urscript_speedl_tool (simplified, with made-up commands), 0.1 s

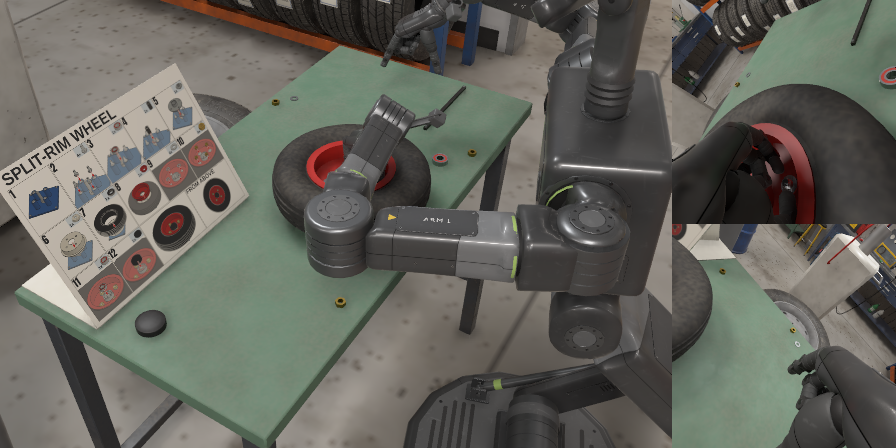R 161 772 1395, -1 100 0, -97 0 25, 72, tips 15 -12 123, 16 106 124, 6 43 74, -10 40 65, -21 39 59. L 71 870 1134, 0 100 0, 31 0 -95, 9, tips 18 -30 106, 18 -65 108, 6 -43 74, -10 -40 66, -22 -39 59. Base. Camera 940, 0 66 75, 100 0 0

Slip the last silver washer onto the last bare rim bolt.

right: speedl(in_tool([-0.011, 0.045, -0.018, 0.00, -0.04, 0.04]), a=5)
right: rq_move(73)
right: set_thumb([0.000, 0.000, 0.000])
right: set_index([0.000, 0.000, 0.000])
right: set_middle([0.000, 0.000, 0.000])
right: set_ring([0.000, 0.000, 0.000])
right: set_little([0.000, 0.000, 0.000])
left: speedl(in_tool([-0.012, 0.016, -0.125, 0.00, 0.00, 0.00]), a=5)
left: rq_move(229)
left: set_thumb([0.000, 0.000, 0.000])
left: set_index([0.000, 0.000, 0.000])
left: set_middle([0.000, 0.000, 0.000])
left: set_ring([0.000, 0.000, 0.000])
left: set_little([0.000, 0.000, 0.000])
set_base([0.000, 0.000, 0.00])
